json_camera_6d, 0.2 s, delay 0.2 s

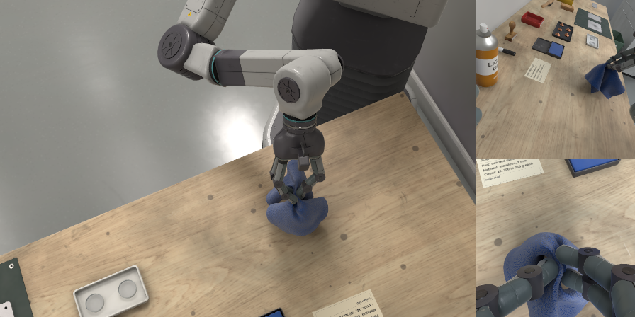R 113 66 1159, 3 83 55, -100 7 -6, 0, tips 0 -6 142, 12 8 146, -12 11 146. L 514 21 991, -78 55 29, -54 -83 12, 126, tips 0 75 145, 12 -74 147, -12 -74 147. Camera 2125, -5 -40 -91
{"right": {"position": [0.113, 0.066, 1.159], "rotation": [0.085, 0.551, -0.830, -0.996, 0.068, -0.056], "gripper": 0.000, "thumb": [0.000, -0.006, 0.142], "index": [0.012, 0.008, 0.146], "middle": [-0.012, 0.011, 0.146]}, "left": {"position": [0.514, 0.021, 0.991], "rotation": [-0.310, 0.066, -0.949, -0.541, -0.833, 0.119], "gripper": 0.126, "thumb": [0.000, 0.075, 0.145], "index": [0.012, -0.074, 0.147], "middle": [-0.012, -0.074, 0.147]}}

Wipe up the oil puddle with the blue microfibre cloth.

{"right": {"position": [0.202, 0.033, 1.172], "rotation": [0.218, 0.533, -0.817, -0.969, 0.215, -0.119], "gripper": 0.000, "thumb": [0.000, 0.012, 0.132], "index": [0.012, -0.010, 0.137], "middle": [-0.012, -0.004, 0.139]}, "left": {"position": [0.514, 0.021, 0.991], "rotation": [-0.310, 0.065, -0.949, -0.541, -0.833, 0.120], "gripper": 0.126, "thumb": [0.000, 0.075, 0.145], "index": [0.012, -0.074, 0.147], "middle": [-0.012, -0.074, 0.147]}}
